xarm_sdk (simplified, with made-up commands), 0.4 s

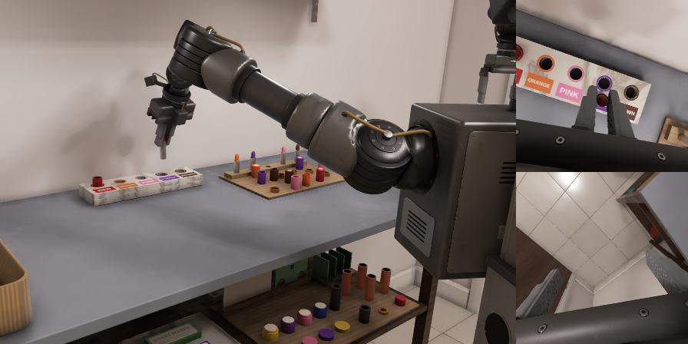R 572 -311 263, 0 0 -100, 0 100 0, 110. L 603 619 131, 32 24 -92, 60 -80 0, 15. Base. Camera -761 623 460, 94 -18 -29, -17 -98 5
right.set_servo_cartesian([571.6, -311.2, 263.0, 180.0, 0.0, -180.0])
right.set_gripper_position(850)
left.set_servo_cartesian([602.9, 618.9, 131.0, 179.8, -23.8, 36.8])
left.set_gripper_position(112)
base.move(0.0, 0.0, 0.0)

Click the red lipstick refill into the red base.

right.set_servo_cartesian([571.8, -311.5, 262.9, 180.0, 0.0, -180.0])
left.set_servo_cartesian([559.5, 718.3, 126.4, 180.1, -23.9, 37.9])
left.set_gripper_position(0)
base.move(-0.1, 0.0, 0.0)
